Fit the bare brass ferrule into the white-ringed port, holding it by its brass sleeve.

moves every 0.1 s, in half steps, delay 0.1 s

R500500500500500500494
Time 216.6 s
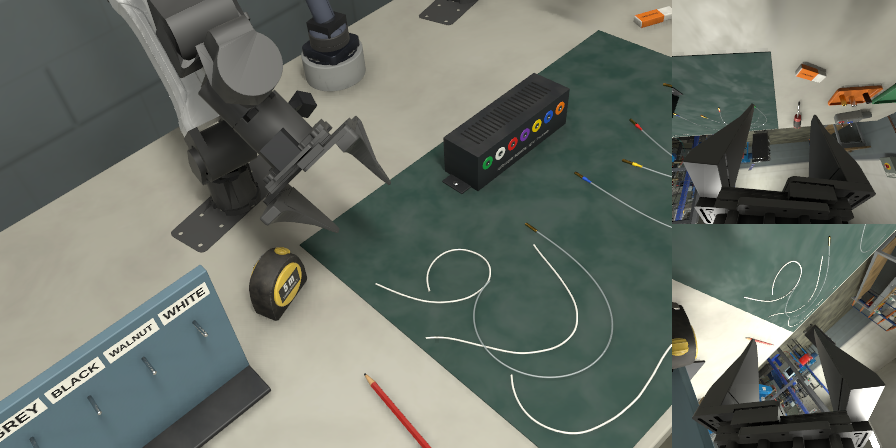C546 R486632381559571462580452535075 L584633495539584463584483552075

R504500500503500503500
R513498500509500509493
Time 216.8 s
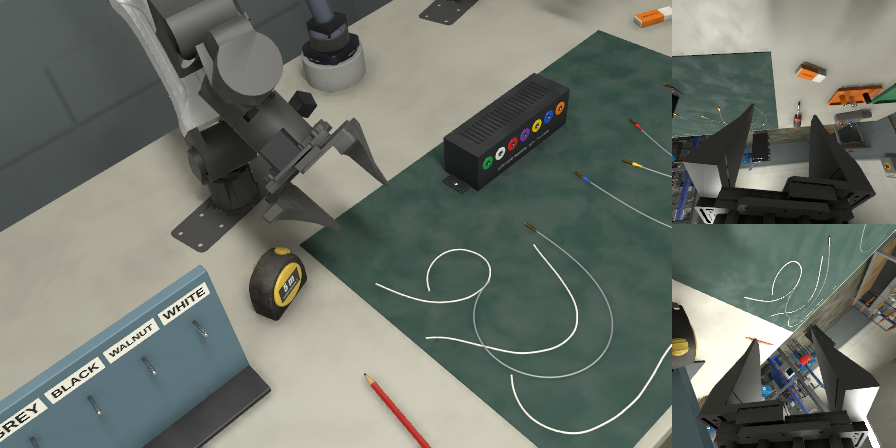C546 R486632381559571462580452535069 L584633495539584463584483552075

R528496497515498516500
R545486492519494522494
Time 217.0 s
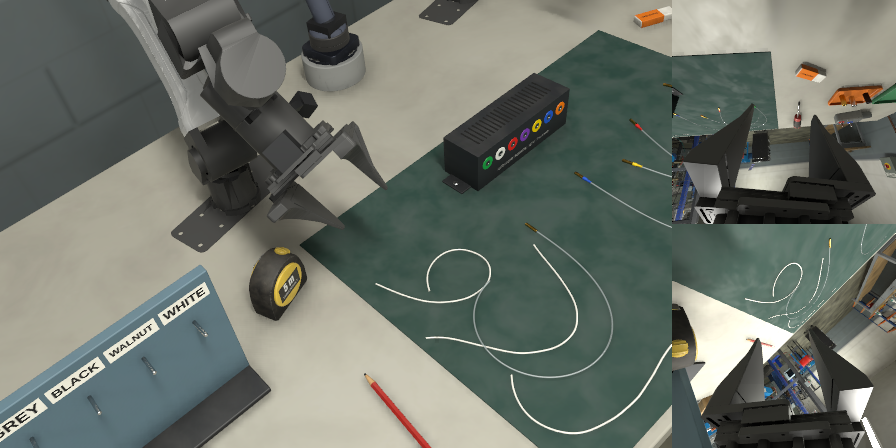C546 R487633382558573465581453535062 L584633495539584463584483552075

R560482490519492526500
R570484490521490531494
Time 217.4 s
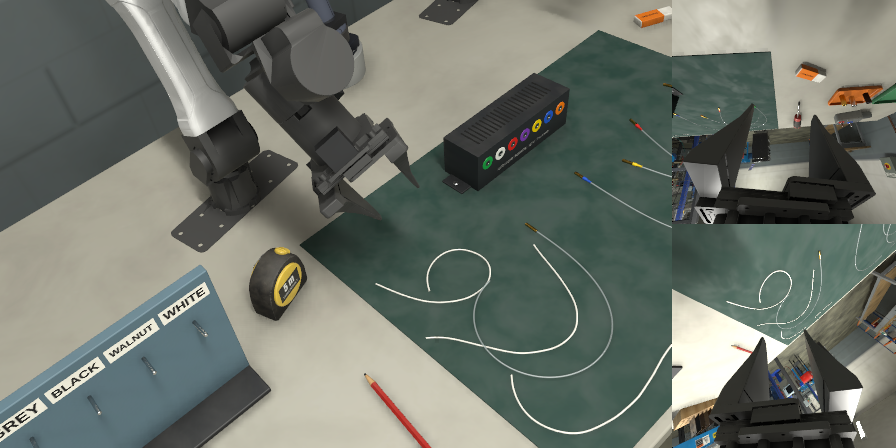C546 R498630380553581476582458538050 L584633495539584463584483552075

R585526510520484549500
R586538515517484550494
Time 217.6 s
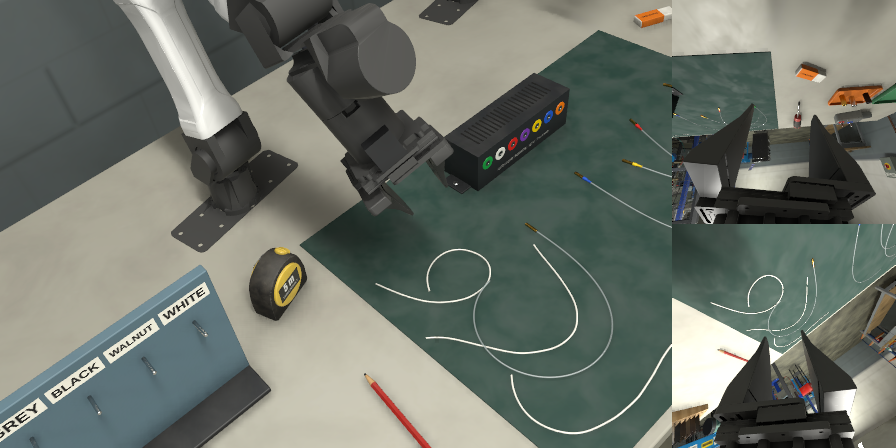C546 R506630380547586482583463541043 L584633495539584463584483552075

R584548523515484553500
R579556529514482552494
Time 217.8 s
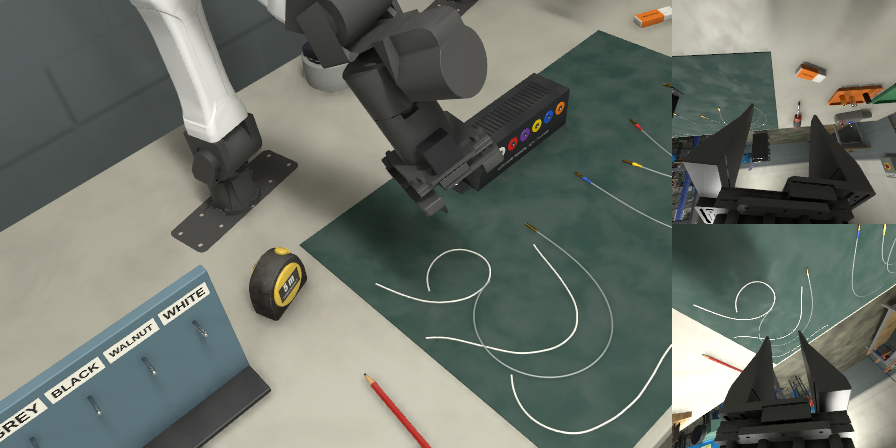C546 R514632381540591488584469545037 L584633495539584463584483552075

R573566538511482553500
R562574542510480555493
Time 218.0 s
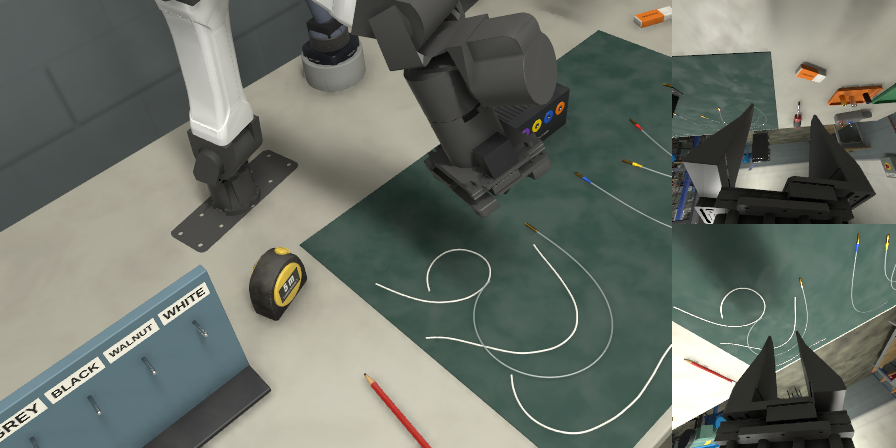C546 R522636382531595493584477549031 L584633495539584463584483552075

R547578541508478554500
R533576539506476553494
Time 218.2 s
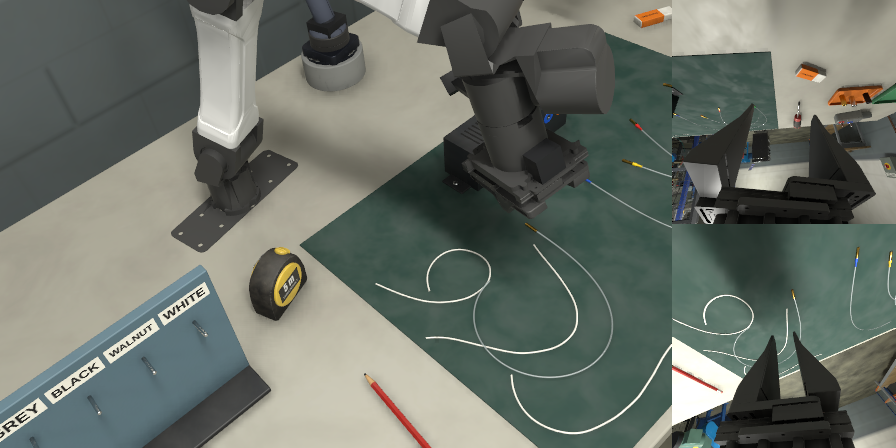C546 R529641385521598497582484554024 L584633495539584463584483552075

R516570533506478549500
R504558526506480545500
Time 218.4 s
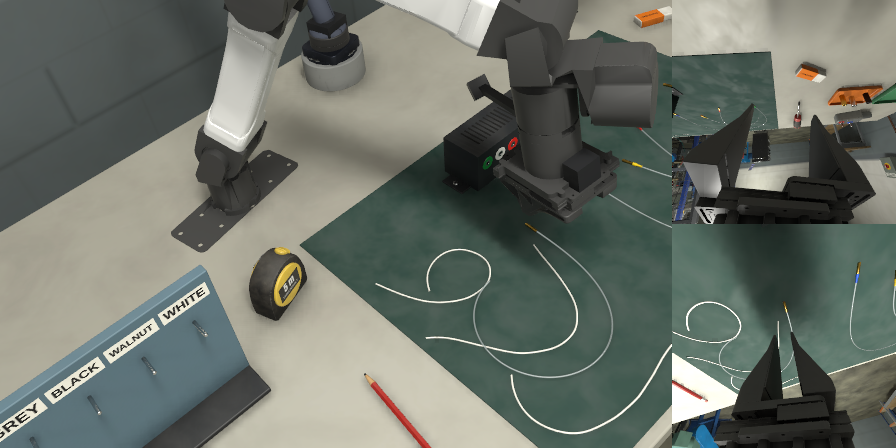C546 R534647388511599499581491559018 L584633495539584463584483552075

R494546519505482537500
R488534512504484530500
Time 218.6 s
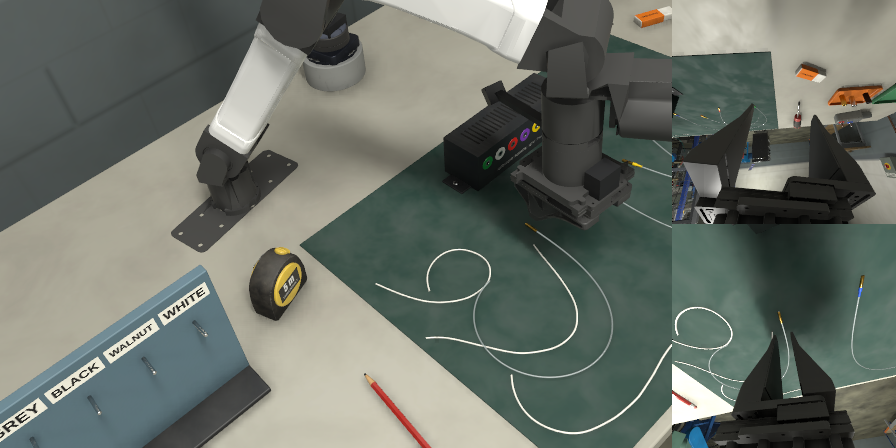C546 R536651390503600501579497562018 L584633495539584463584483552075

R485524509504488524500
R485518504502490519500
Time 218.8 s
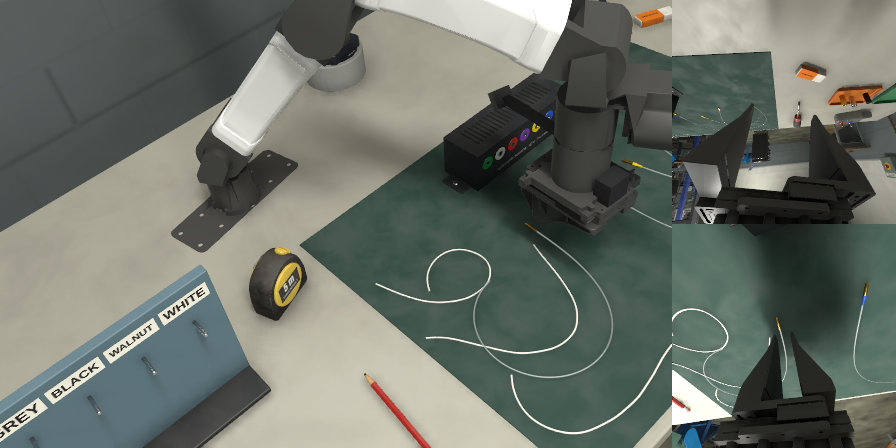C546 R536653391498600503577500564018 L584633495539584463584483552075

R486514502
hold
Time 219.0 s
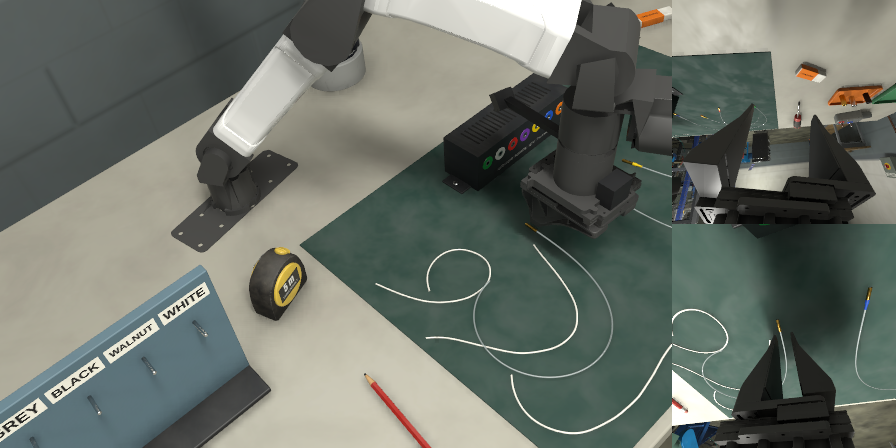C546 R536654391495600503576502565018 L584633495539584463584483552075

R488510501499494511500
hold
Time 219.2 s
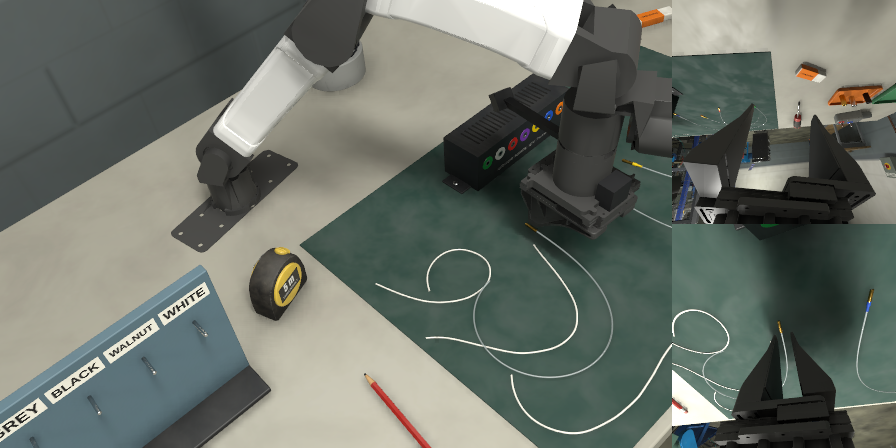C546 R535654392494600504576502565018 L584633495539584463584483552075

hold
R500514496500496504500
R509522489505500498500
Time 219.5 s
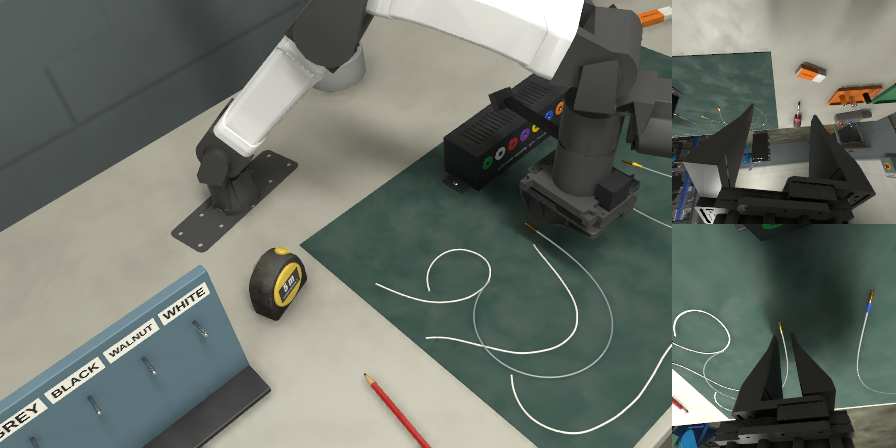C546 R535654392494600504576502565018 L584633495539584463584483552075

R514528484507502494500
R514530484510502493500
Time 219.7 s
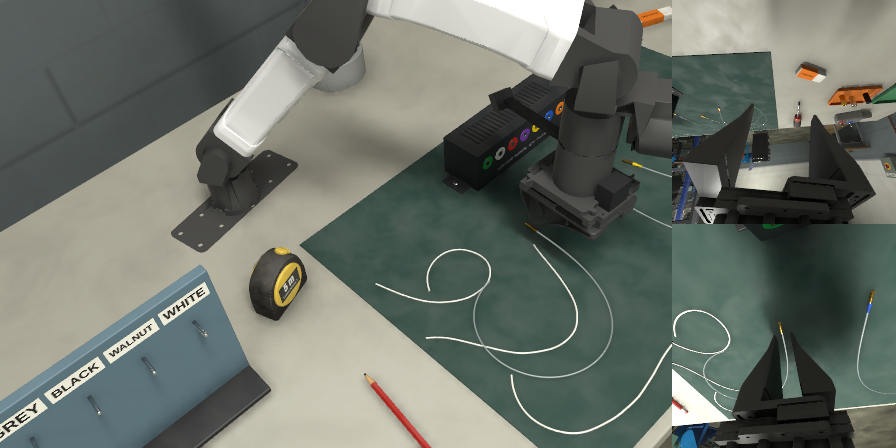C546 R535654392493600504576502565018 L584633495539584463584483552075

R513530486510502493500
R512528488509502495500
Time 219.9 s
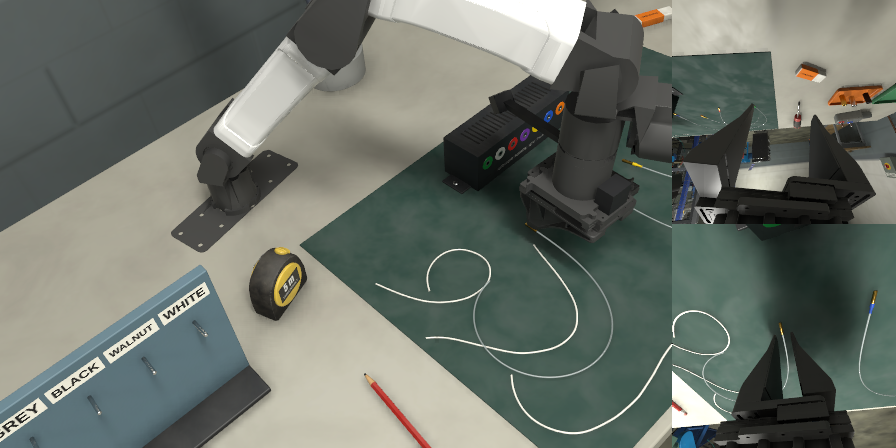C546 R535655391494600505576501564018 L584633495539584463584483552075

hold
R511526496
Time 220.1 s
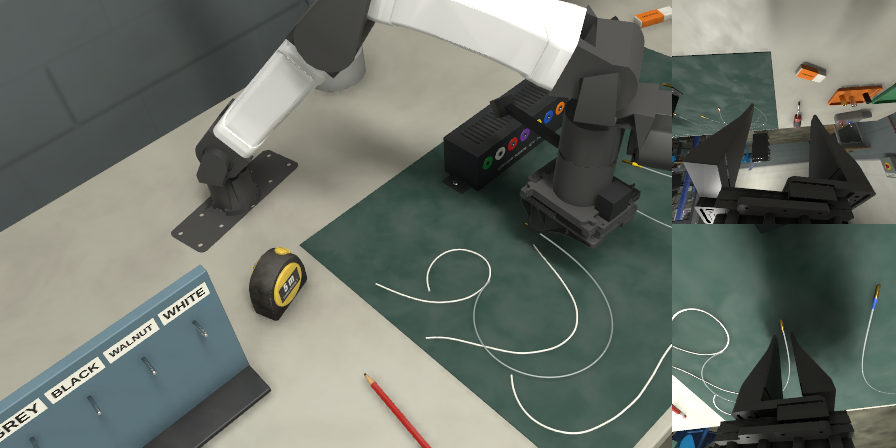C546 R535656390495600506577500564018 L584633495539584463584483552075

hold
hold
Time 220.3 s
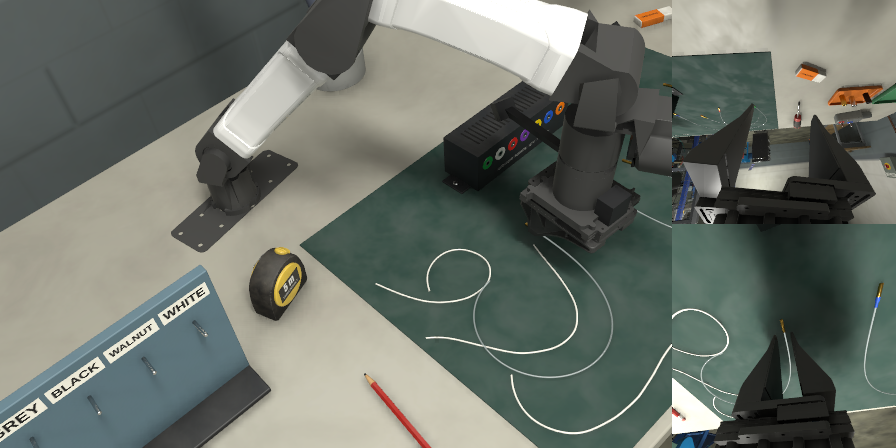C546 R535656389495600507577500563018 L584633495539584463584483552075

hold
hold
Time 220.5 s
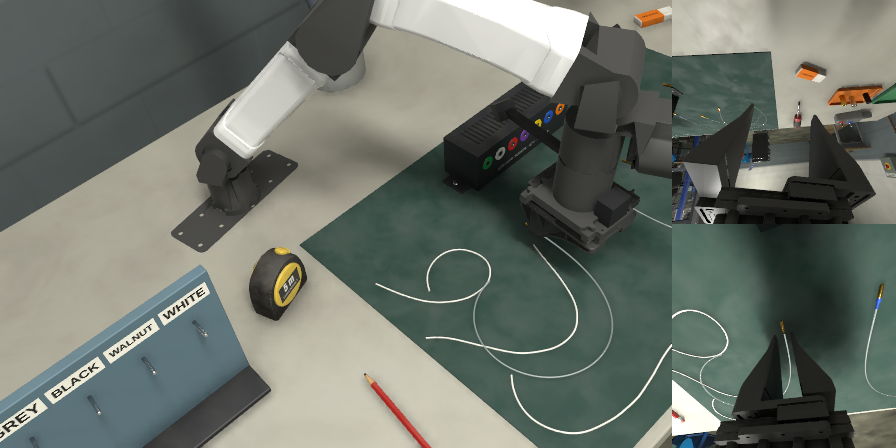C546 R535657390494600508577499563018 L584633495539584463584483552075

R506522501504504502500
R503524503502506505500
R502528505501508507500
R502530505501508507500
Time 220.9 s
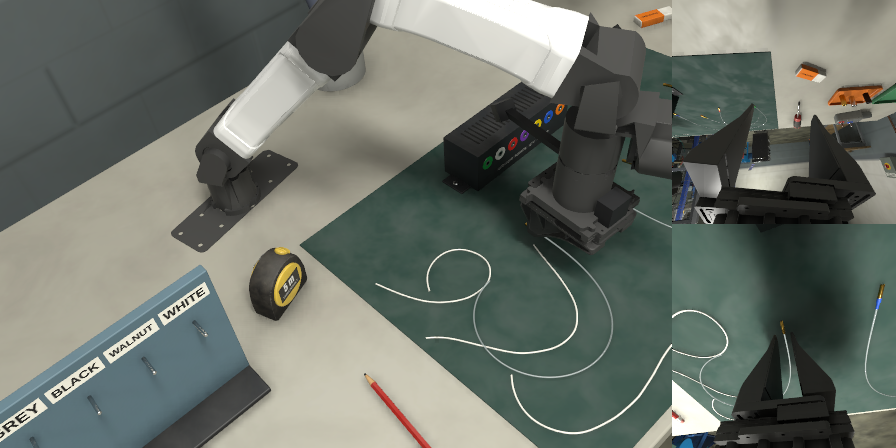C546 R535657390494600508577500563018 L584633495539584463584483552075

R501532503501506507500
R500534500501506507500
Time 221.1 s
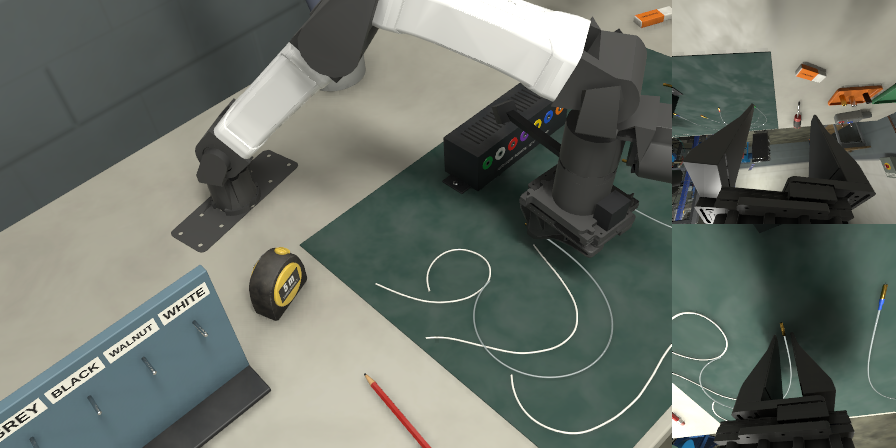C546 R535658390493599508578501562018 L584633495539584463584483552075

hold
hold
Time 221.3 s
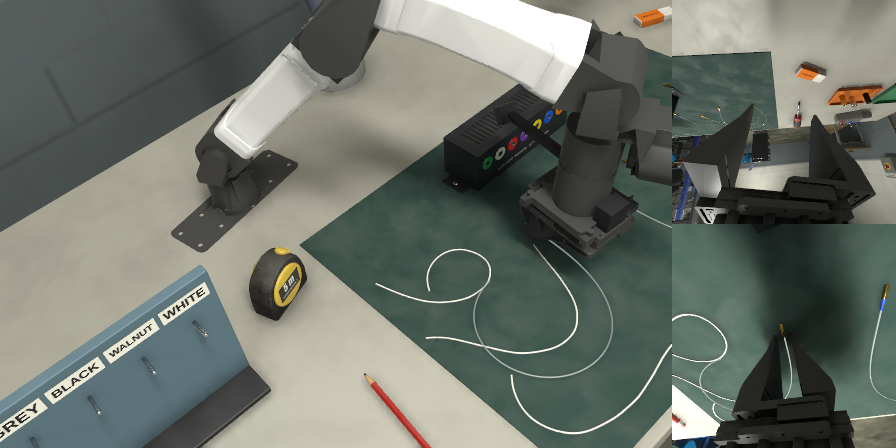C546 R535658390492599508579501562018 L584633495539584463584483552075

R500532500501504507495
hold
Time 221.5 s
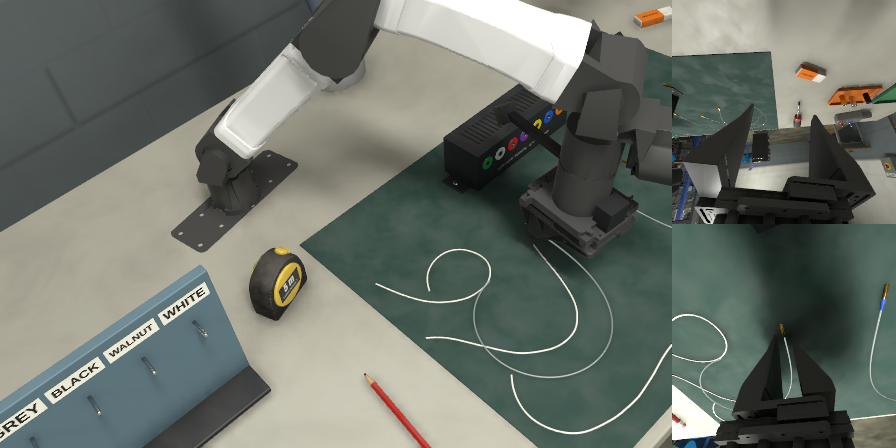C546 R535658390493599508579501562015 L584633495539584463584483552075

R500532500501504507496
hold
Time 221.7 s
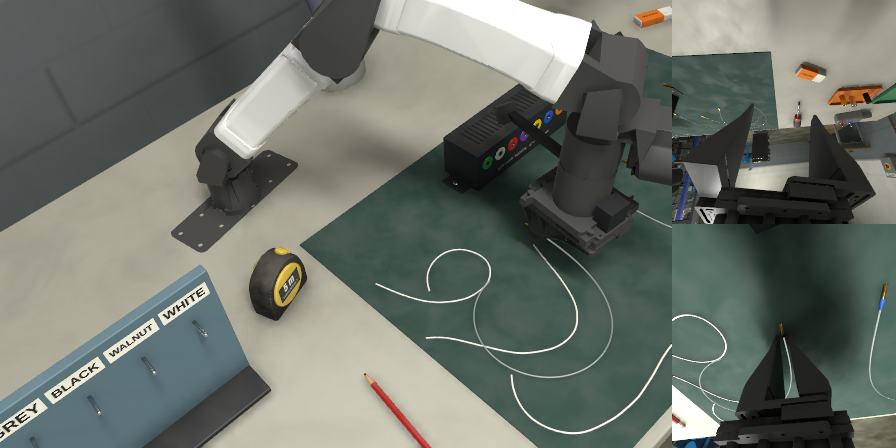C546 R535658390493599509579500561008 L584633495539584463584483552075

R498532499501502507497
hold
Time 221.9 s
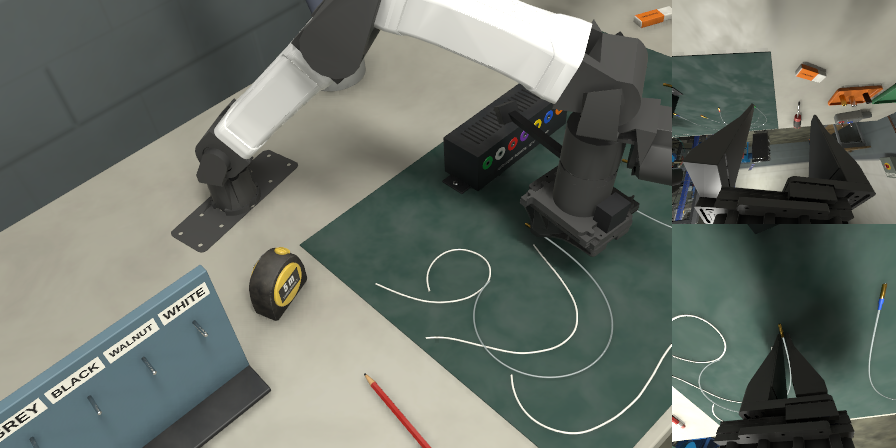C546 R535658390493599509579500561003 L584633495539584463584483552075

R498532499501502507497
hold
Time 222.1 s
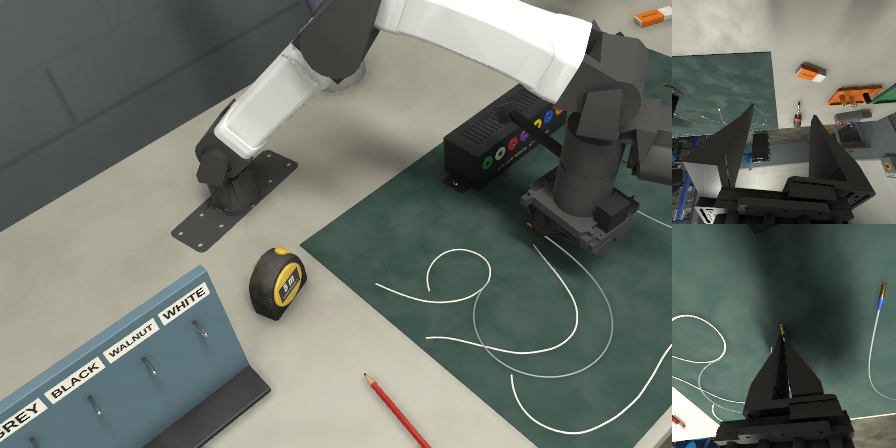C546 R535658390493599509579500561003 L584633495539584463584483552075

hold
R498532499501502507505
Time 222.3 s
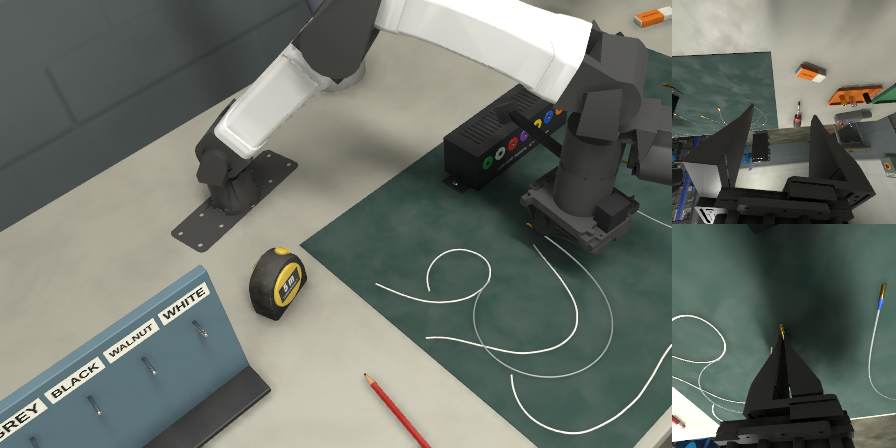C546 R535658390493599509579500561003 L584633495539584463584483552075

hold
hold
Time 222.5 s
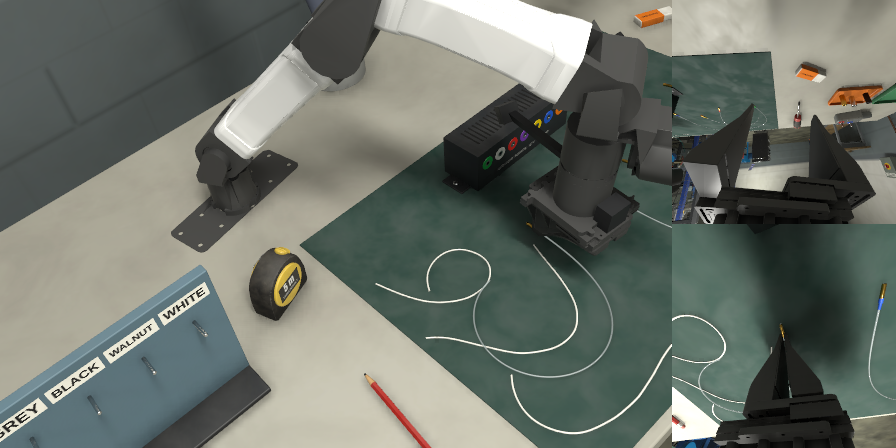C546 R535658390493599509579500561003 L584633495539584463584483552075

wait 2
R503488497494502499500
R508448497490500493500
R507420503485500489500
R508396512484498486500
R507380543490496484500
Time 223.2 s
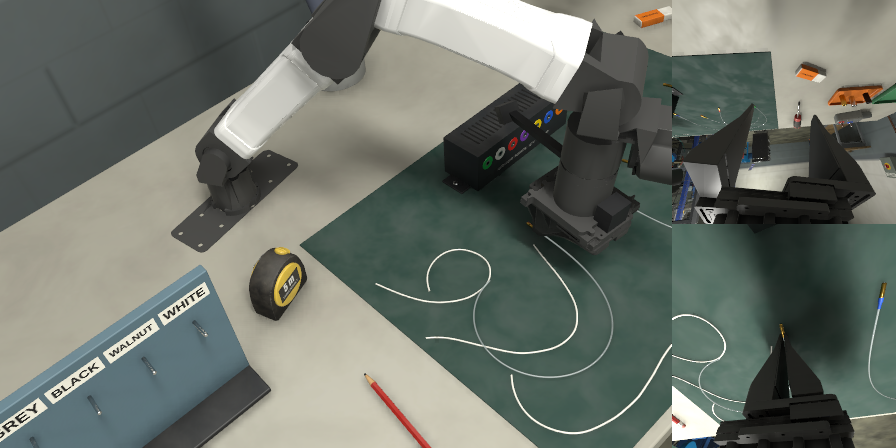C546 R535658390493599508579501562003 L584633495539584463584483552075

R505380571499494484500
R503410589506492487500
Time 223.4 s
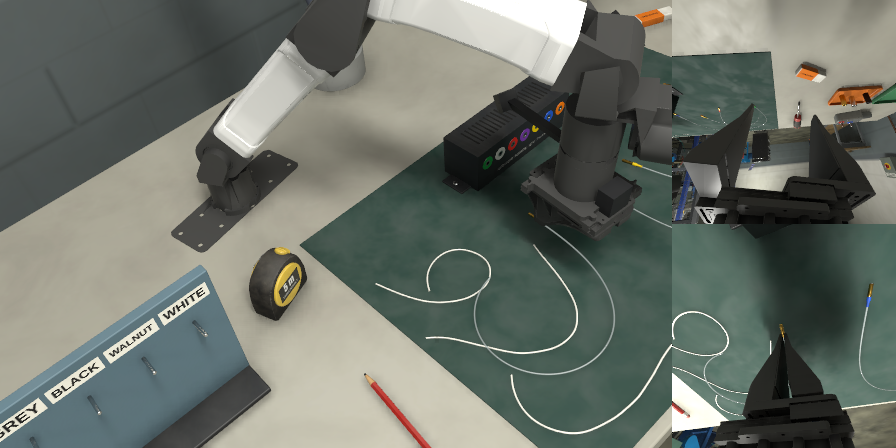C546 R536652392496600505578500562003 L584633495539584463584483552075

R498448596510492493500
R496484591512494497500
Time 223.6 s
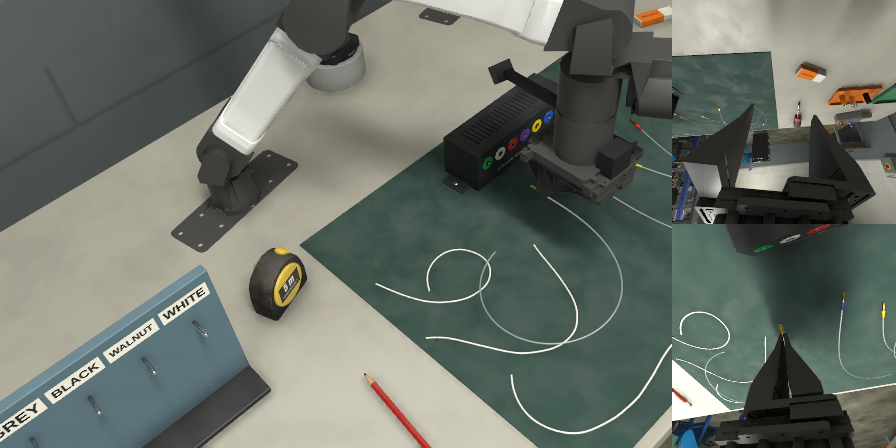C546 R537645397500600504576497565003 L584633495539584463584483552075

R488510578514496502500
R490518559
